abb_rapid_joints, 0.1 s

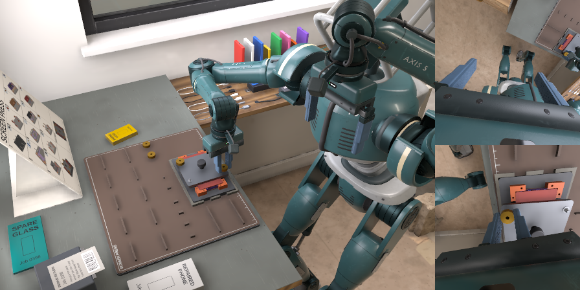R joints 70 54 -67 130 -95 102 164, 344 -196 64, 0 0 -100, 100 -3 0, 24. L joints 157 32 -113 83 143 -112 50, 347 177 436, 0 0 -100, 0 -100 0, 110. Torso joints 354. Base. Camera 879 600 936, -42 -65 -64, -83 55 -2
T_ROB_R: MoveAbsJ [70.4,54.2,-67.2,129.6,-94.6,102.5,164.3], vmax, fine, tool0;
T_ROB_R: g_MoveTo 23.6;
T_ROB_L: MoveAbsJ [156.7,32.2,-113.2,83.5,143.1,-112.3,50.5], vmax, fine, tool0;
T_ROB_L: g_MoveTo 110.0;
Set_torso [353.6];
Set_base [0.0,0.0,0.0];

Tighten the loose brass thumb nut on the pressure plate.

T_ROB_R: MoveAbsJ [70.3,54.2,-67.2,129.5,-94.6,102.5,165.0], vmax, fine, tool0;
T_ROB_R: g_MoveTo 20.6;
Set_base [0.1,0.0,0.0];
